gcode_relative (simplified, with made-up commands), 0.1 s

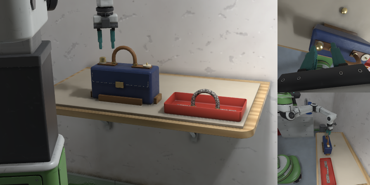R 744 -183 221, 0 0 -100, 5 -100 0, 38. Base. Camera -962 -239 595, 95 -4 -32, -5 -100 -3

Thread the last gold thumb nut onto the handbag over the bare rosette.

G91 G1 X4.7 Y-7.5 Z-2.9 A0.0 B0.1 C11.7 S38.0
